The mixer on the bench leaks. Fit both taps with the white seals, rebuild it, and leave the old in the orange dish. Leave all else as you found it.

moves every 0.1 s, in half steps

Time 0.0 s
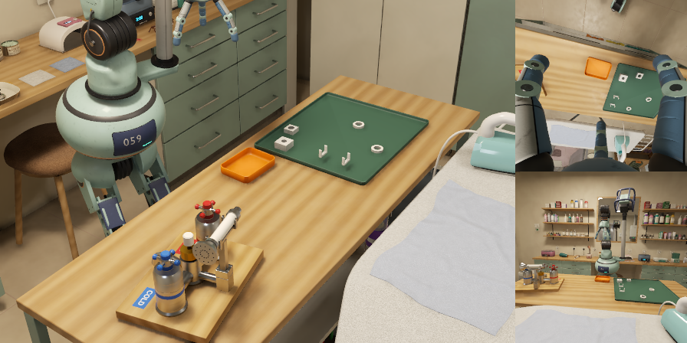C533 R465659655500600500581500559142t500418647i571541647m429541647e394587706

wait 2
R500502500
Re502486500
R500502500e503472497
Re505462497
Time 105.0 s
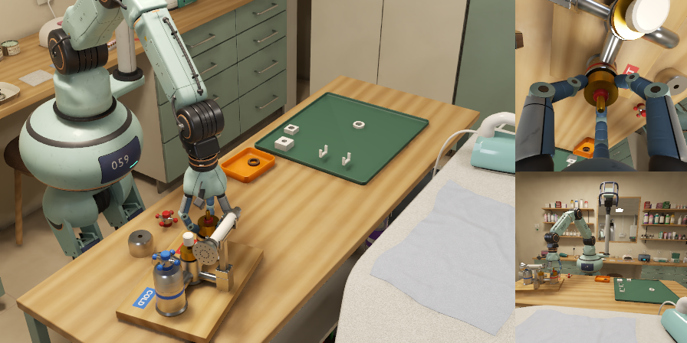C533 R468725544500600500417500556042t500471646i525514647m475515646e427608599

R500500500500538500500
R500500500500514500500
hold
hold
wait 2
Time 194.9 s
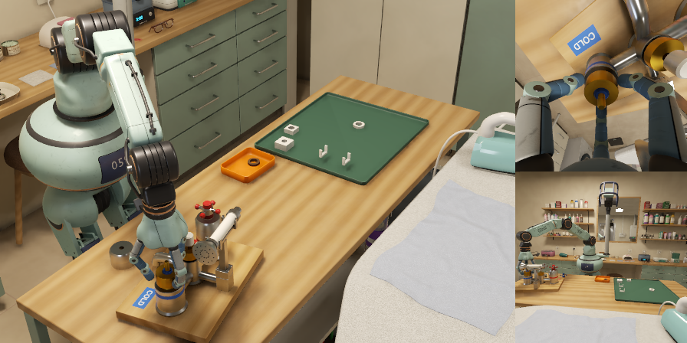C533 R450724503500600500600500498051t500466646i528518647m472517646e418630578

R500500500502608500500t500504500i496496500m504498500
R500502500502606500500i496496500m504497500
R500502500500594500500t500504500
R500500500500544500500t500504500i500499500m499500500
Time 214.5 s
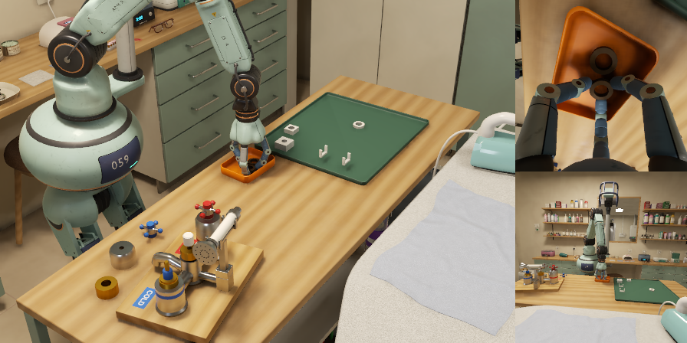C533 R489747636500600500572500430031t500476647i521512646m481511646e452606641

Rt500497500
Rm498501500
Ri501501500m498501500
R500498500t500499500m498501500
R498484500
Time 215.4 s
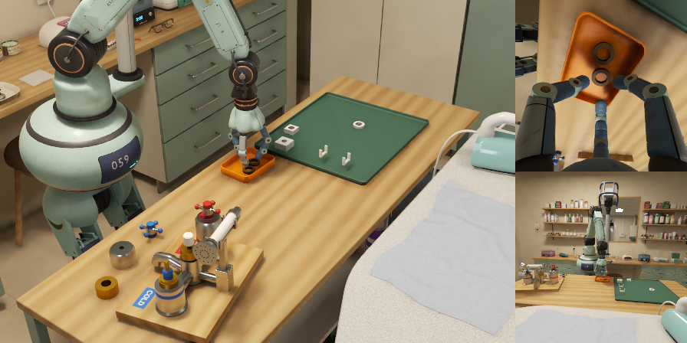C533 R489737636500600500572500430037t500473646i523514646m477513646e445599642

R500460500i501500500
R500478500
hold
hold
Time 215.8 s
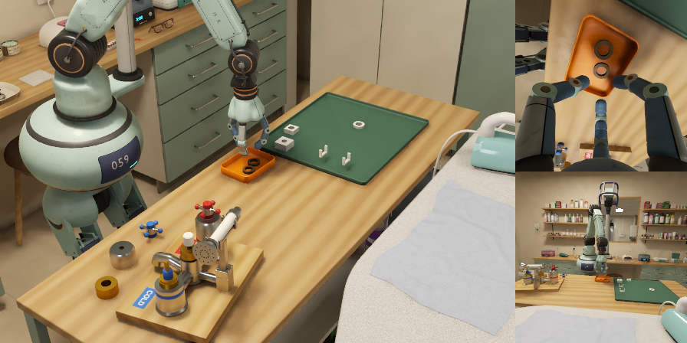C533 R489731636500600500572500430038t500473646i523514646m477513646e441595643

hold
B500502500
B500506500
B500513500
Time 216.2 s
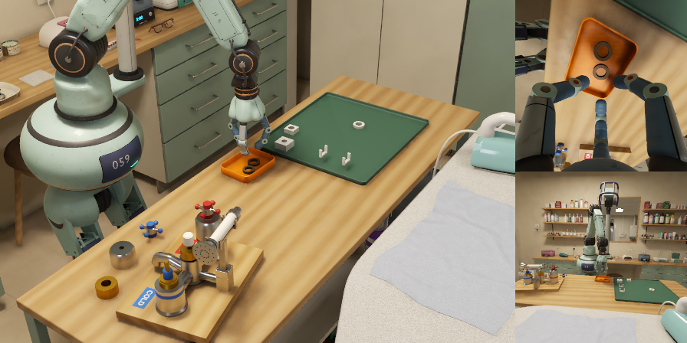C533 R490731637500600500572500430038t500473646i523514646m477513646e442595644

B501520500
B501526500
B501530500
B501533500
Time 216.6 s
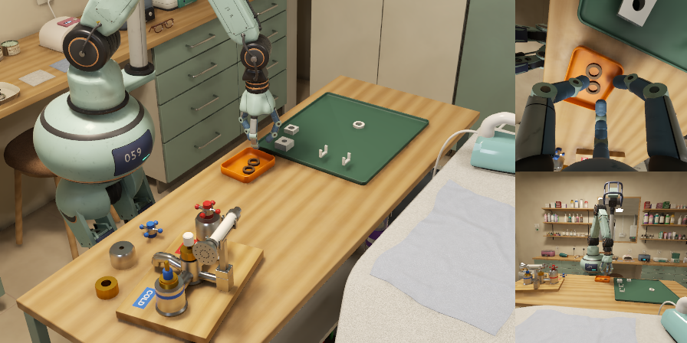C533 R497732646500600500572500430038t500473646i523514646m477513646e449595652

R500500502 B501533500
B500533500
B500531500
B501527500
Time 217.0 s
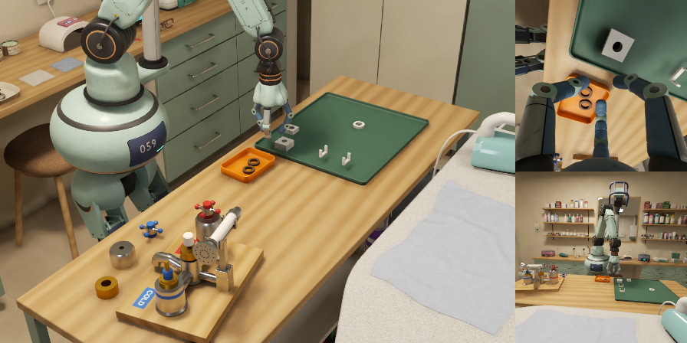C533 R506732658500600500572500430038t500473646i523514646m477513646e458596663

B501521500
B500515500
B500508500
hold
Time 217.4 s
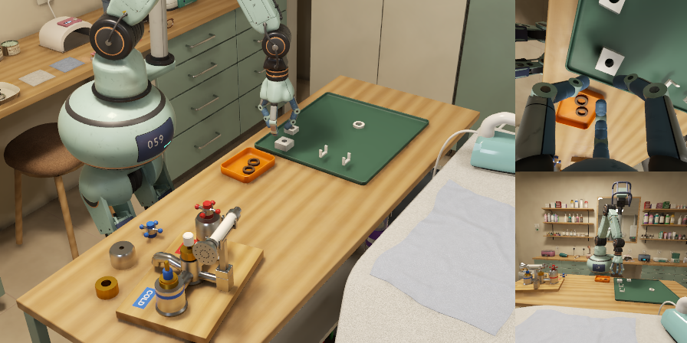C533 R509732662500600500572500430038t500473646i523514646m477513646e462596669

hold
hold
hold
hold
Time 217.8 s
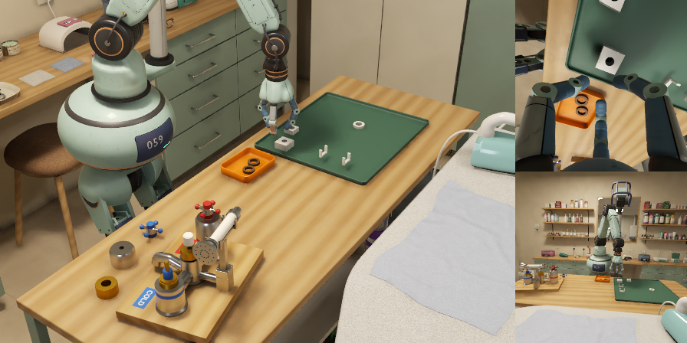C533 R509731662500600500572500430038t500473646i523514646m477513646e462596669

R516500509t500497500i502501500m497502500
R534502517
R556504529t500498500
R572504537
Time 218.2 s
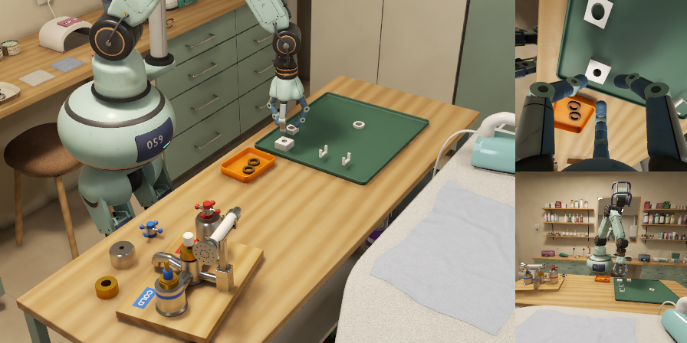C533 R516732665500600500572500430043t500470646i525514646m474515646e465598671

R585504543
R587504542
R588504544
R586504545
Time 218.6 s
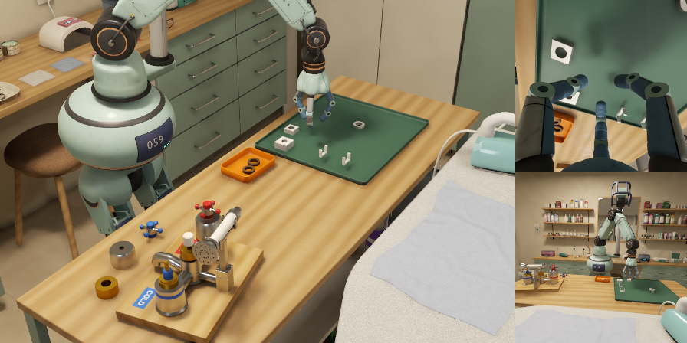C533 R537733676499600500572500430043t500470647i525515646m474515646e475607676

R588504546
R588504544
R588504544
R585504543
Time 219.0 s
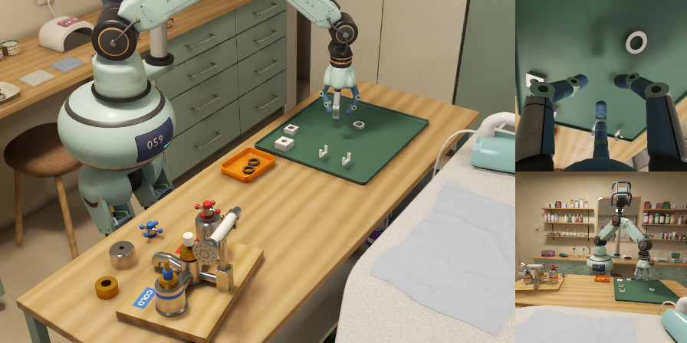C533 R554734685499600500572500430043t500470646i525515646m474515646e484620682

R581506543
R576504538
R557502528
R537502518
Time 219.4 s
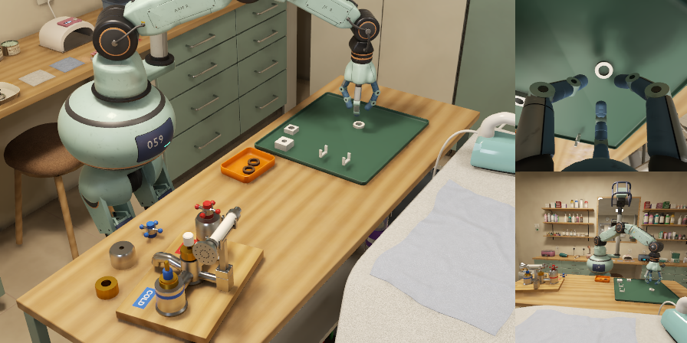C533 R570735693499600500572500430043t500470646i525515646m474515646e491635686

R518500508
hold
hold
R500500500
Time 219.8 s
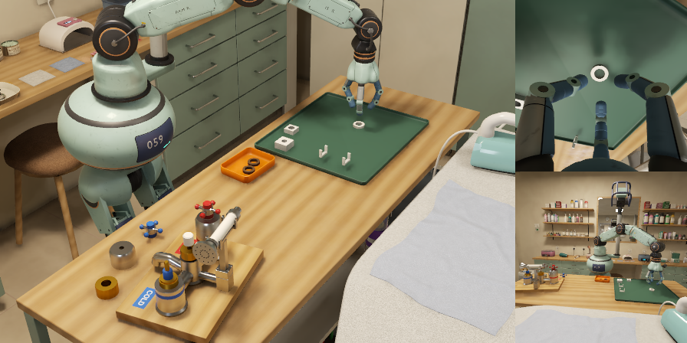C533 R572735694500600500572500430043t500470646i525515646m474515646e492638687

R500504500
R498516500
R496530501
R496542501
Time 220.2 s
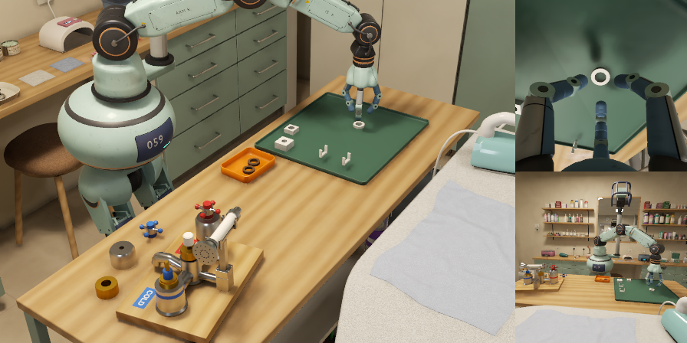C533 R572739694500600500572500430043t500470646i525515646m474515646e493639687

R500546500
R500544500
R500534500
R500520500
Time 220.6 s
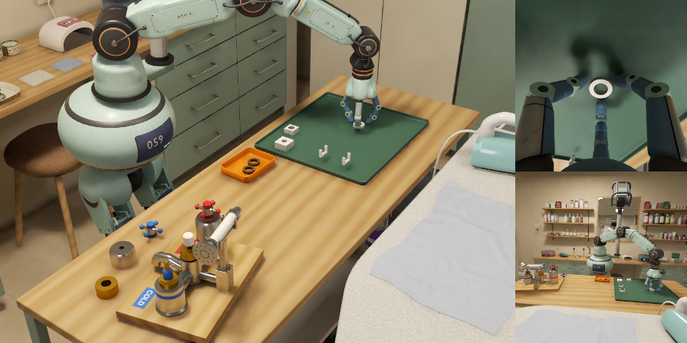C533 R571748694500600500572500430043t500470646i525514646m474515646e494645687

hold
hold
Rt500505500i496498500m504498500
hold
hold
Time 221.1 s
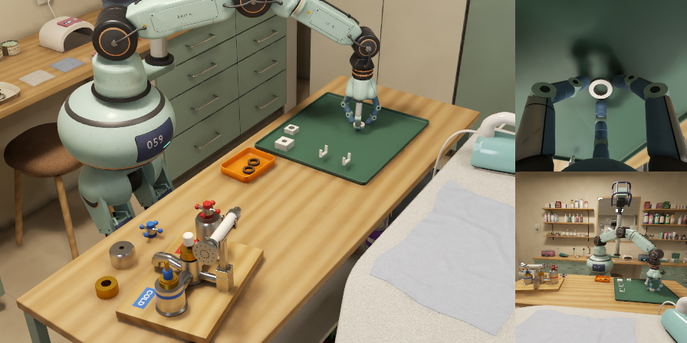C533 R571748694500600500572500430038t500474646i523513646m476514646e494645687

Rt500505500i496498500m504498500
hold
Rt500505500i497498500m503498500
Rt500505500i496498500m504498500
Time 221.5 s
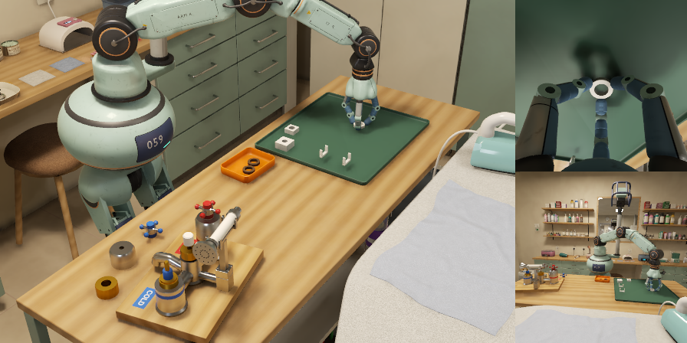C533 R571748694500600500572500430031t500478647i520512646m479512646e494645687

Rt500501499i498499499m501499499
Rt500504498i494496497m506497497
Rt500505498i493496497m507496497
hold
Rt500505498
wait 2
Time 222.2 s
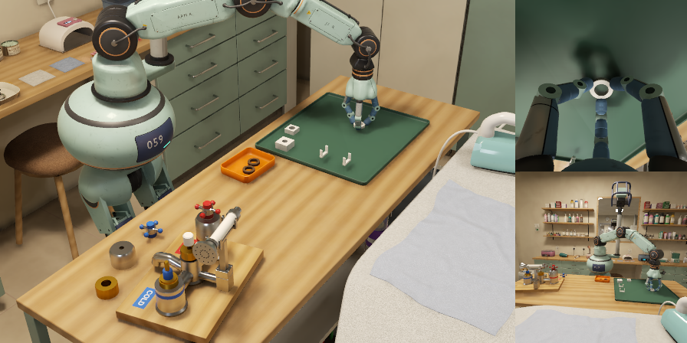C533 R572748694500600500572500430028t500479646i519511646m480512646e494645687

R500490500
R500476500
R500464500
R498460500
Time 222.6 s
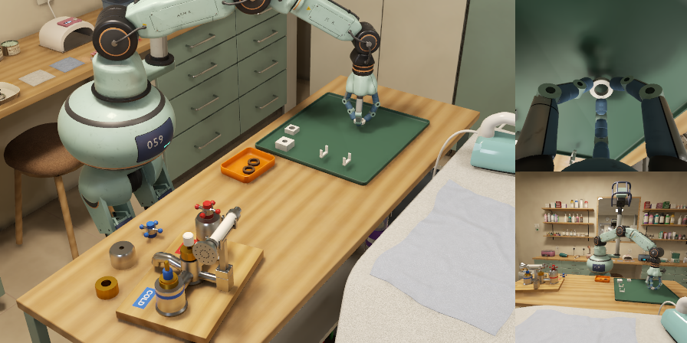C533 R572744694500600500572500430028t500479646i519511646m480512646e494642687

R500456500
R500452500
R500458500
R500468500
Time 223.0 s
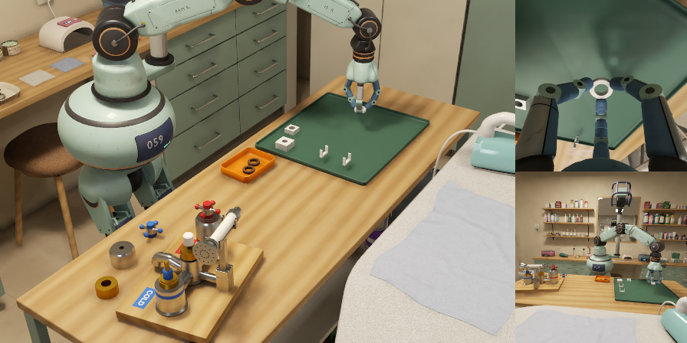C533 R571734694500600500572500430028t500479646i519511646m480512646e492636687

R500482500
hold
hold
hold
B500498500
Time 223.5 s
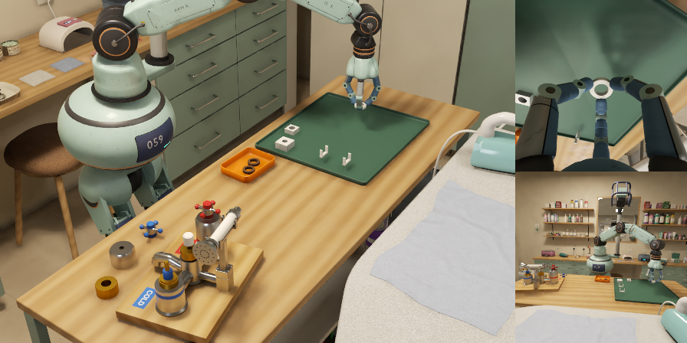C533 R572731694500600500572500430028t500479646i519511646m480512646e491635687

B500493500
B499487500
B499480500
R498498498 B499475500
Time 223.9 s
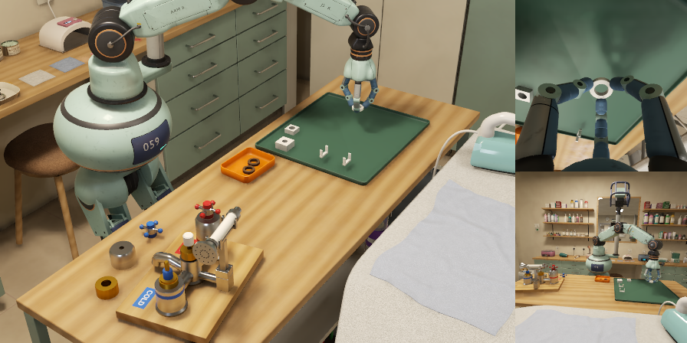C533 R568732690500600500572500430028t500479646i519511646m480512646e488635683

B499471500
B499468500
B499466500
B499467500
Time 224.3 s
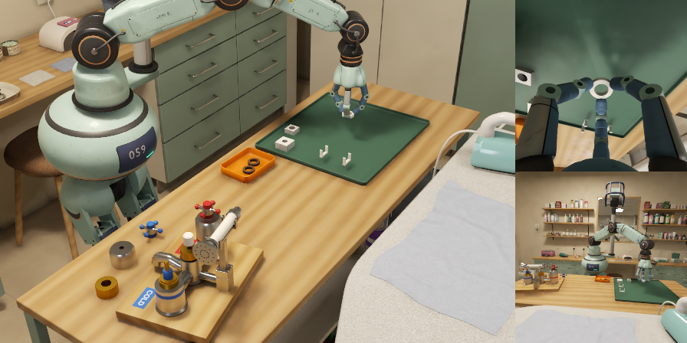C533 R560731680500600500572500430028t500479646i519511646m480512646e480635672

B498468500
B498471501
B499476501
B500482500
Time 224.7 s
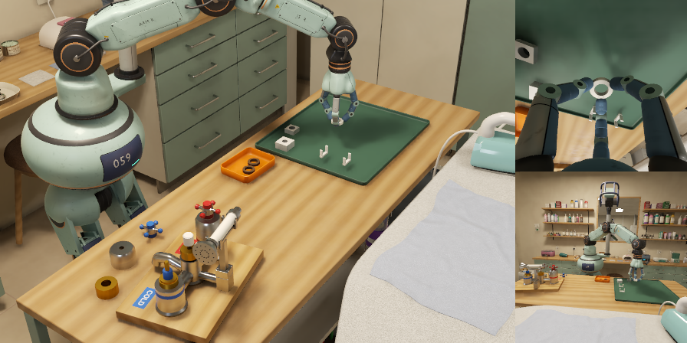C533 R551731670500600500572500430028t500479646i519511646m480512646e471635663

B500489500
B500495500
hold
Ri494495497
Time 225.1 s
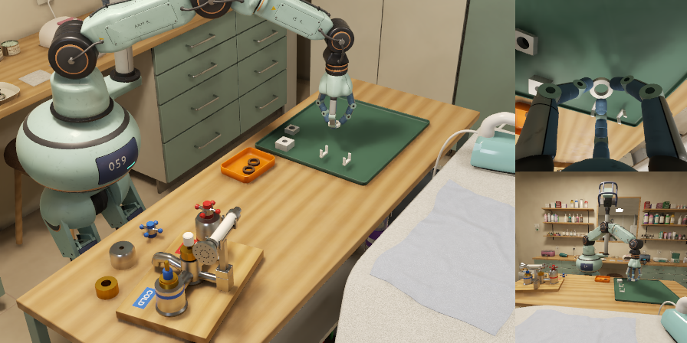C533 R549731667500600500572500430028t500479646i519511646m480512646e469635660

hold
hold
R490496484500498500500
R478492464500494500500
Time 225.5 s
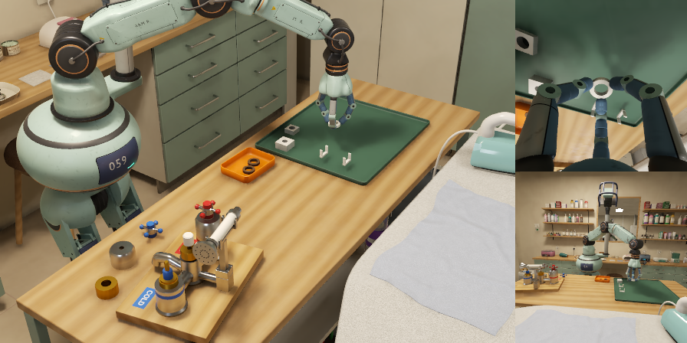C533 R549731666500600500572500431028t500478646i519511646m480512646e469634660

R464484440500490500500
R454480424500486500500
R448478415500484500500
R446478412500484500500
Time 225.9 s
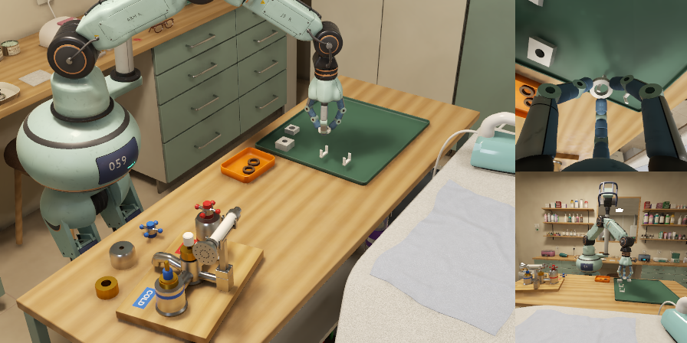C533 R540727651501600500579500438028t500478646i519511646m480512646e463622651

R446478412500484502500
R446478412498484502500
R446478412498484500500
R446478412500484500500
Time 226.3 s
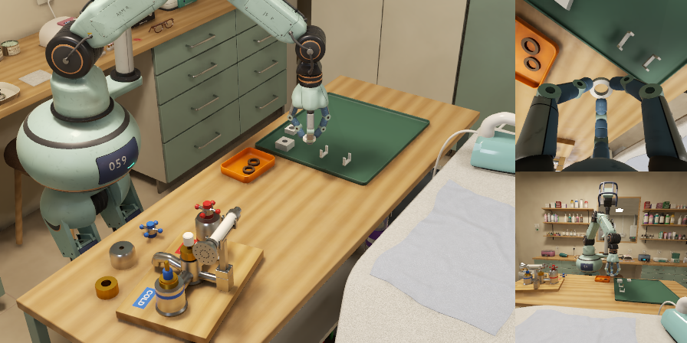C533 R529723634500600500585500447028t500478646i519511646m480512646e455611641

R446478412500484502500
R446480412498484502500
R446478412498486500500
R446478412500486500500
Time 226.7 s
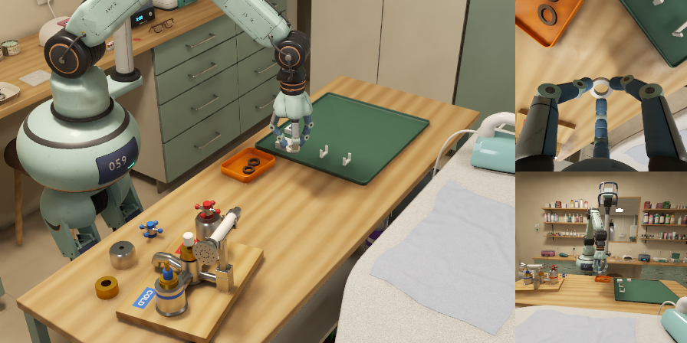C533 R516718612501600500591499459028t500478646i519511646m480512646e447605633

R445478410500484502500
R448480411498484502500
R448478411498484500500i493497498m505496498
R446478414500484500500
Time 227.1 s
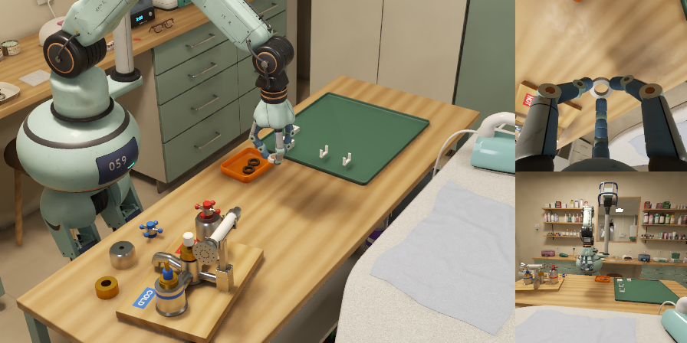C533 R506714595500600500595500469028t500478646i519511646m480512646e440601625

R446478414500484500500
R446478412498484500500
R446478412498484502500
R448478413498486502500
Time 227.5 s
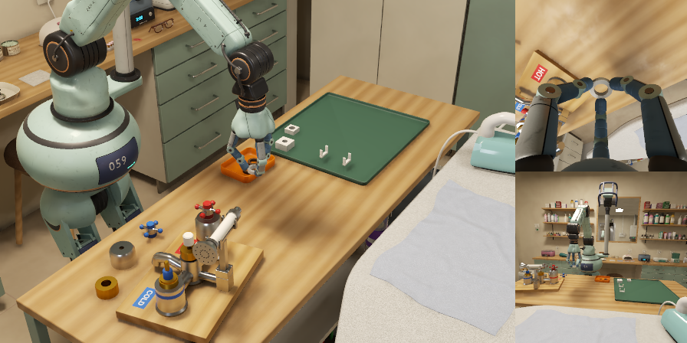C533 R494709575501600500598499481028t500479646i519511646m480511646e433599617

R448478411500484500500
R445478410500484500500
R446480412498484500500
R446480412498484500500i494495497
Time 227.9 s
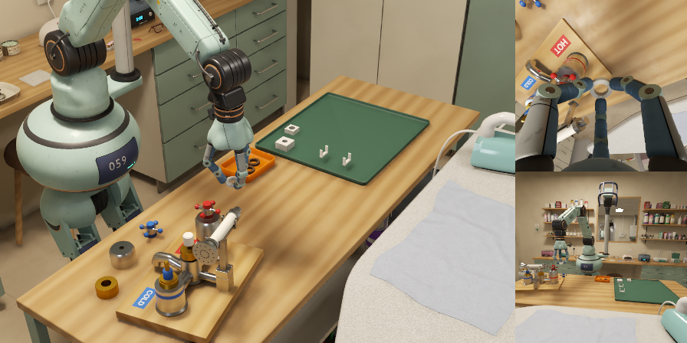C533 R480703553501600500600500494028t500479646i519511647m480511646e427600609

R448478413498486500500
R446478412498484500500
R446478412500484502500
R446478412500484502500
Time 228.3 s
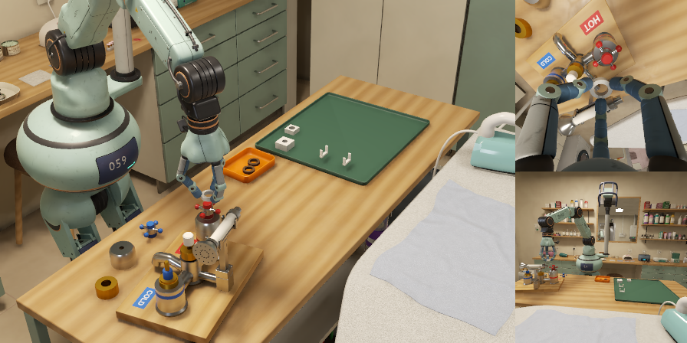C533 R468698534500600500600500506028t500478646i519511646m480511646e422604600

R448478411498484500500
R448480413498486500500
R448480415500486500500
R448486415500484500500
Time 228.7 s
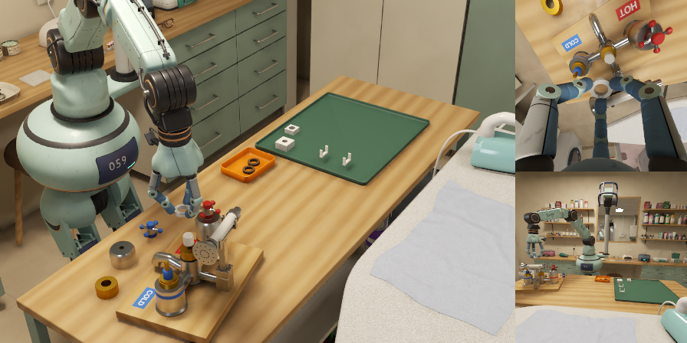C533 R457694514500600501598500518028t500478646i519511646m480511646e418612590

R458506431498484500500
R471528451498486500500
R484538473498488500500
R496536491498492500500
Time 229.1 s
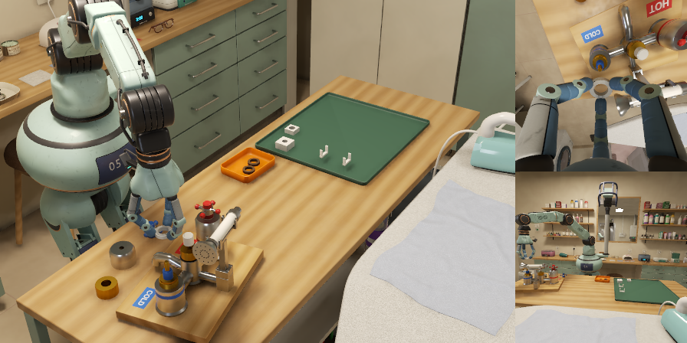C533 R450698503500600500596500529028t500478646i519511646m480511646e416621582

R500522498
hold
hold
hold
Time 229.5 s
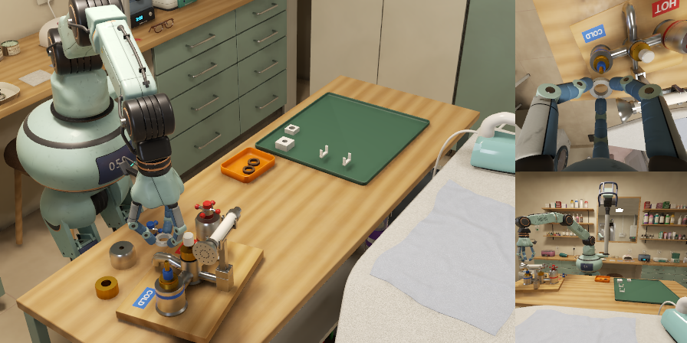C533 R450701503500600500595500530028t500478646i519511646m480511646e416621581

R500514500t500504499m507497498
R500530500
R500540500
R500542500
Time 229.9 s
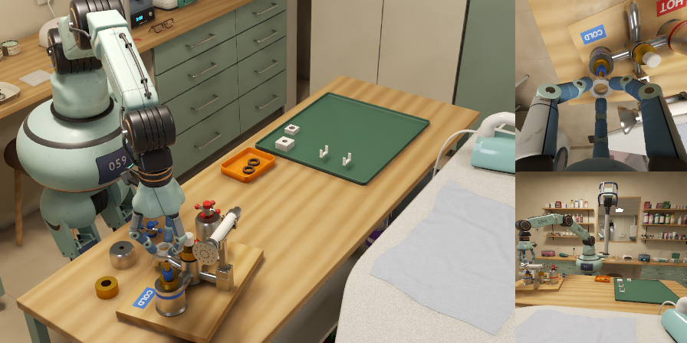C533 R450708503500600500595500530028t500478647i519510646m481511646e416623581

R500544500
R500544500
R500538500
R500528500
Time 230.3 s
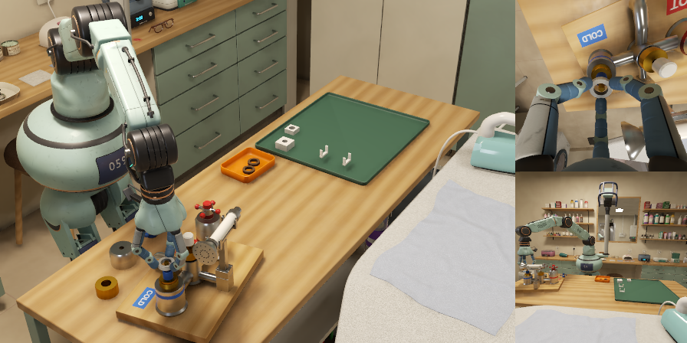C533 R450716503500600500595500530028t500478647i519510646m481511646e417626579

R500516500
hold
hold
hold
R500506502
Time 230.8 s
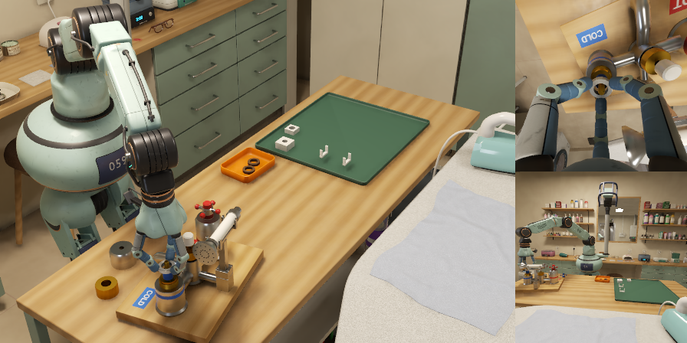C533 R450718503500600500595500530028t500478647i519510646m481511646e417627579

R500510502t500505498m505497497
R500512502
R500512500
hold
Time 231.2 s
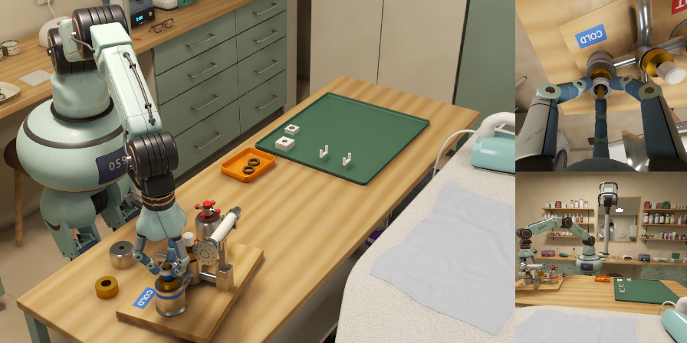C533 R450720503500600500595500530028t500478646i519510646m480511645e417627579

R500506500
R500506500502500500500
hold
hold
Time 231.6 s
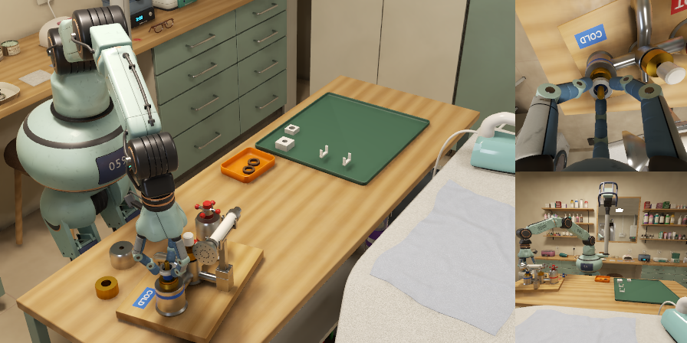C533 R450720503500600500595500530028t500478647i519510646m480511646e417628578

R500504500t500504499i495498498m504497499
R500502498t500501500i498499500m501499500
R500500498t500499500i501500500m499501500
R500496500t500497500i502501500m498501500
R500492500
R500488500t500505498i494497498m504498499
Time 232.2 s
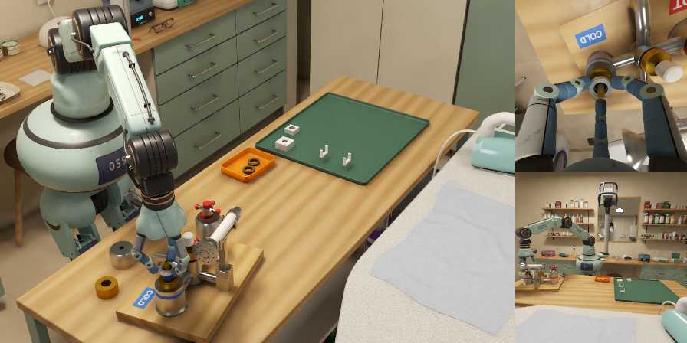C533 R450718503500600500595500530033t500475647i521511646m479512646e417628578

R500486500t500518493i479489490m519489491
R500488500t500528486i468482478m531482480
Rt500501500i498499500m502499500
Rt500488506i513508507m488507507
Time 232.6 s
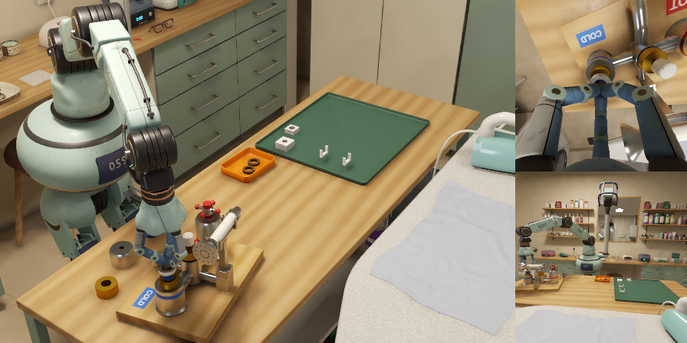C533 R450716503500600500595500530000t500491641i506503640m492504640e417626579

Rt500491505i507504505m493504505
R500500498t500499501i500500501m500501501
Rt500505498i494496497m506497498
Rt500500501i502501502m499501502
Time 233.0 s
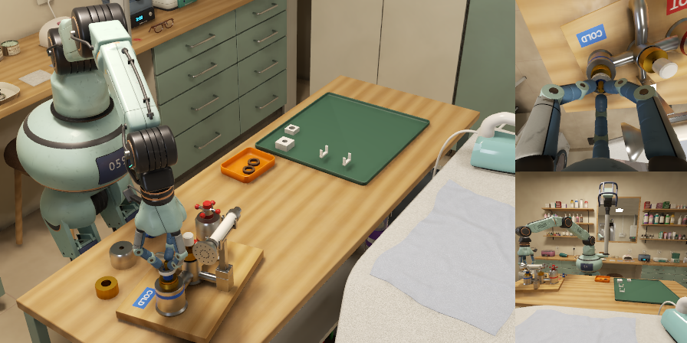C533 R450716503500600500595500530011t500485644i510506644m488507644e417627579

Rt500507497i492496496m507496496
Rt500497502i505503503m496502503
hold
R500502500i507504503
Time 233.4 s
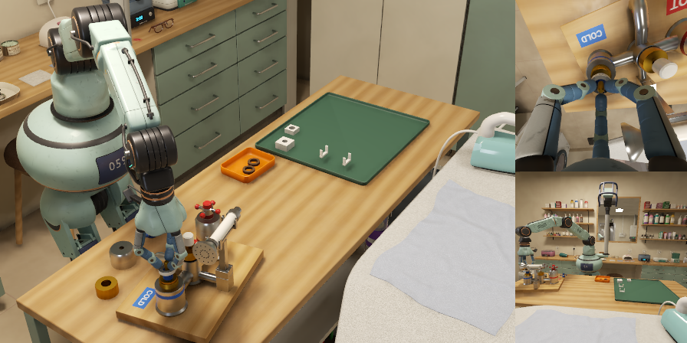C533 R450716503500600500595500530017t500483646i514508646m486508646e417627579

hold
Ri501501500m499501500
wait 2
R500506500
R500514500
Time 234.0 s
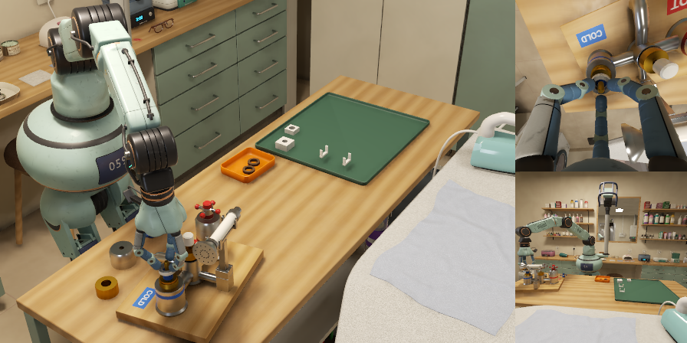C533 R450717503500600500595500530020t500482647i516509646m484509647e417627579

R500518500
R500518500
R500524500
R500526500
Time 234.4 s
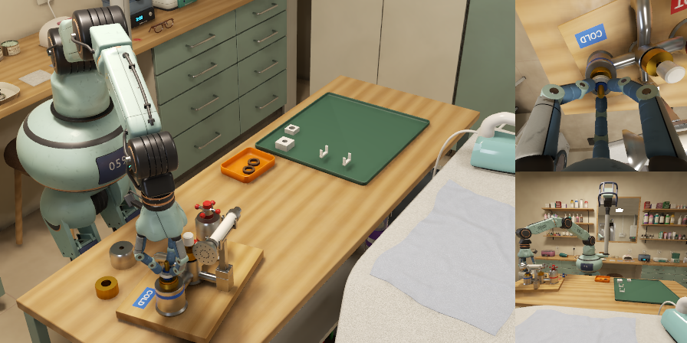C533 R450720503500600500595500530020t500482646i516510646m484509646e417628578

R500526500
R500526500i500499501
R500524500
R498526500m499500501
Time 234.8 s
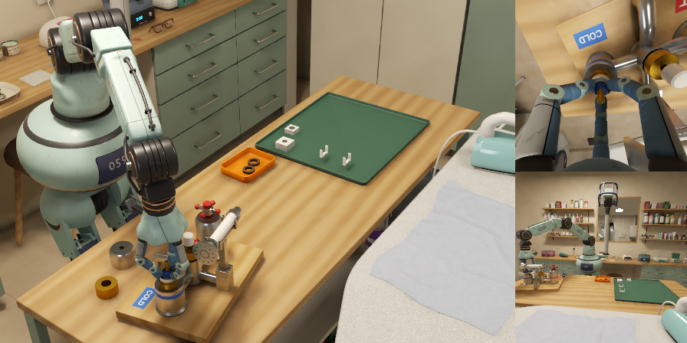C533 R450722503501600500595500530020t500482647i516509646m484509646e418629578

hold
hold
R498514500t500489500i510506501m490506501
R498502500t500487500i512507501m488507501
